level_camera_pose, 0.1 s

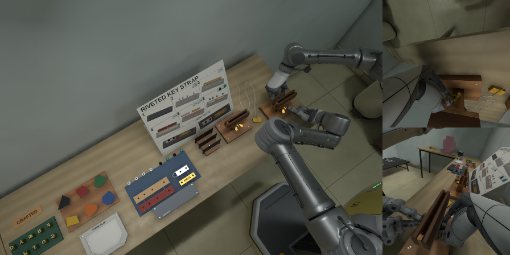R 416 1064 556, 27 92 -28, -84 8 -54, 13, tips 15 28 133, 18 66 136, 7 49 67, -11 47 60. L 471 1065 508, -78 19 60, -41 -87 -25, 0, tips 17 -41 134, 18 -55 135, 7 -48 68, -11 -47 60. Base. Camera 1135, 0 93 36, 100 0 0
R604766389527592472416508446013t500500500i500500500m500500500r500500500 L618766377422519560459413475000t500500500i500500500m500500500r500500500 B500500500

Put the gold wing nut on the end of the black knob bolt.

R604766389527592472417508445000t496517495i502483494r500499500 Lt497475489i505525488m500501500r500501500
